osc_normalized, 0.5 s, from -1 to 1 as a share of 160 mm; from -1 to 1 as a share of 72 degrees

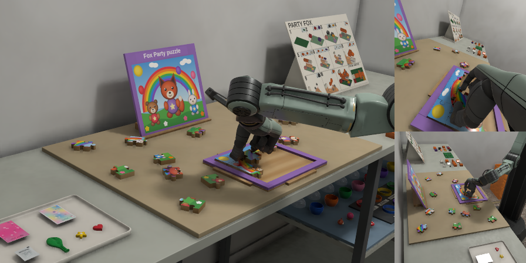R 653 -85 38, 22 -23 -95, -51 -86 9, 21, tips 22 28 129, 23 82 131, 8 54 76, -13 52 67. Base. Camera 475 1242 585, 21 -91 -35, -97 -25 6

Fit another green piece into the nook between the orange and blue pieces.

[0.003, 0.003, -0.018, 0.000, 0.000, -0.004, 0.90, 0.000, 0.000, 0.000, 0.000, 0.000, 0.000, 0.000, 0.000, 0.000, 0.000, 0.000, 0.000, 0.000, 0.000, 0.000]
